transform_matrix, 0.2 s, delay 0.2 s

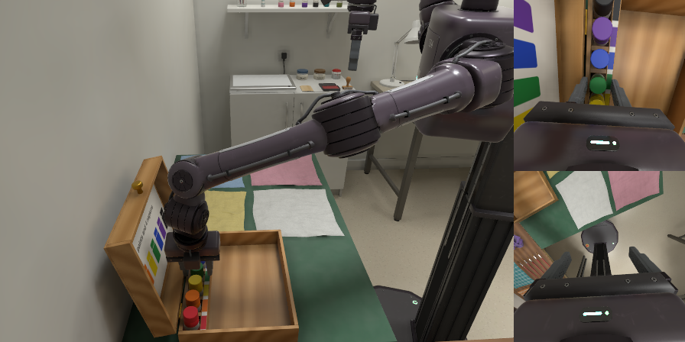R 308 -20 467, 0 0 -100, 0 -100 0, 110. L 592 422 71, 8 -25 -97, -95 -30 0, 44. Base. Camera 312 969 681, 22 -84 -50, -97 -25 1
right matrix: 1.000 0.000 -0.002 0.308 0.000 -1.000 -0.001 -0.020 -0.002 0.001 -1.000 0.467; gripper: 0.110
left matrix: 0.291 -0.953 0.078 0.592 -0.921 -0.301 -0.247 0.422 0.259 0.000 -0.966 0.071; gripper: 0.044
base: 0.000 0.000 0.000

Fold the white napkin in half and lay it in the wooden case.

right matrix: 1.000 0.000 -0.003 0.308 0.000 -1.000 -0.002 -0.019 -0.003 0.002 -1.000 0.467
left matrix: 0.292 -0.953 0.076 0.588 -0.921 -0.302 -0.246 0.424 0.257 0.001 -0.966 0.103; gripper: 0.047
